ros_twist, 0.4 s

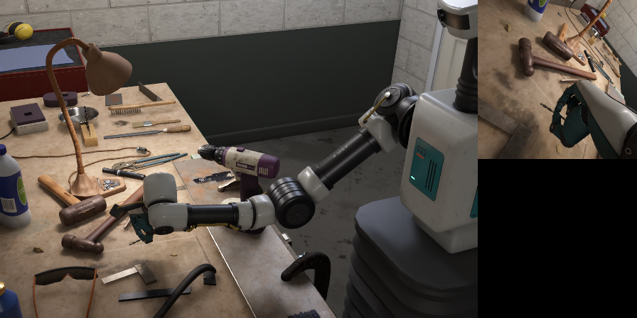R 596 -368 946, -4 2 -100, 23 -97 -2, 0, tips 18 37 106, 20 52 108, 6 45 62, -10 42 56, -22 41 51. Camera 765 757 1800, -31 -82 -48, -94 35 1

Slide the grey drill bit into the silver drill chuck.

twist: {linear: {x: 0.062, y: -0.032, z: 0.263}, angular: {x: 0.70, y: 0.33, z: 0.74}}
gripper: {position: 0.000}
thumb: {thumb_x: 0.000, thumb_y: 0.000, thumb_z: 0.000}
index: {index_x: 0.000, index_y: 0.000, index_z: 0.000}
middle: {middle_x: 0.000, middle_y: 0.000, middle_z: 0.000}
ring: {ring_x: 0.000, ring_y: 0.000, ring_z: 0.000}
little: {little_x: 0.000, little_y: 0.000, little_z: 0.000}
